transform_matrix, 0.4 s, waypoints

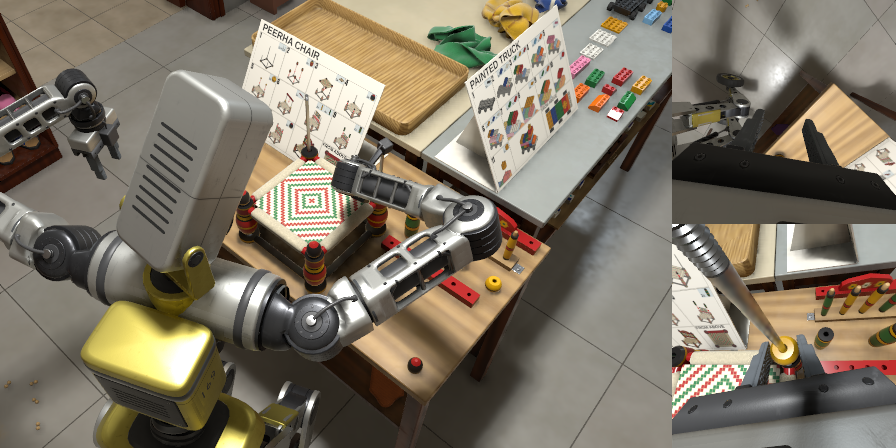R 531 -197 897, 67 -15 -72, -21 -98 0, 36. L 349 379 942, 0 0 -100, 100 5 0, 54. Base. Camera -367 -395 1899, 59 20 -78, 32 -95 0
right matrix: 0.707 -0.214 0.675 0.531 -0.153 -0.977 -0.149 -0.197 0.691 0.002 -0.723 0.897; gripper: 0.036
left matrix: -0.053 0.999 0.001 0.349 0.999 0.053 -0.002 0.379 -0.002 0.001 -1.000 0.942; gripper: 0.054
base: 0.000 0.000 0.000

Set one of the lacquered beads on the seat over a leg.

right matrix: 0.707 -0.213 0.674 0.530 -0.153 -0.977 -0.148 -0.196 0.691 0.002 -0.723 0.875; gripper: 0.031
left matrix: -0.051 0.999 0.001 0.349 0.999 0.051 -0.002 0.379 -0.003 0.001 -1.000 0.942
